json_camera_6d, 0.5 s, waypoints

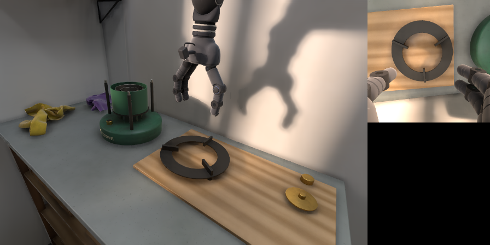R 39 -65 561, -7 88 46, -69 -37 61, 108, tips 0 -70 177, 15 61 178, -15 61 178. Camera 1239, 6 -89 -45
{"arm": {"position": [0.039, -0.065, 0.561], "rotation": [-0.717, 0.278, -0.640, -0.694, -0.375, 0.615], "gripper": 0.108, "thumb": [0.000, -0.070, 0.177], "index": [0.015, 0.061, 0.178], "middle": [-0.015, 0.061, 0.178]}}

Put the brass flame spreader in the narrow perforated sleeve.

{"arm": {"position": [0.136, 0.001, 0.521], "rotation": [-0.717, 0.279, -0.638, -0.694, -0.368, 0.619], "gripper": 0.071, "thumb": [0.000, -0.053, 0.177], "index": [0.015, 0.037, 0.165], "middle": [-0.015, 0.037, 0.165]}}
